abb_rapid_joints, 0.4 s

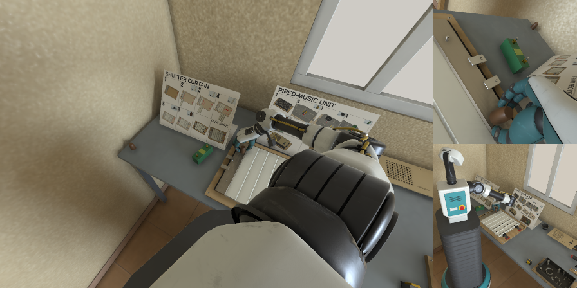R joints -17 60 87 96 -51 -67, 317 -476 830, 0 0 -100, 69 73 0, 29, tips 15 25 125, 24 69 125, 6 69 125, -10 41 66, -22 39 59. Torso joints 449. Base. Head -42 54. Camera 44 -55 1542, 44 -39 -81, -67 -74 0
MoveAbsJ [-17.0,59.6,86.7,95.8,-51.3,-67.4], vmax, fine, tool0;
g_MoveTo 29.0;
Set_thumb [15.2,24.9,124.6];
Set_index [24.0,68.9,125.2];
Set_middle [5.9,68.9,125.4];
Set_ring [-10.1,40.7,65.8];
Set_little [-21.6,39.3,59.3];
Set_torso [449.0];
Set_base [0.0,0.0,0.0];
Set_head [-41.9,54.1];

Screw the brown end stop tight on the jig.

MoveAbsJ [8.0,46.9,67.6,81.8,-93.8,-108.1], vmax, fine, tool0;
Set_thumb [15.4,24.3,124.6];
Set_index [24.8,68.1,125.9];
Set_middle [5.9,68.1,125.5];
Set_ring [-10.2,40.6,65.8];
Set_little [-21.5,39.3,59.1];
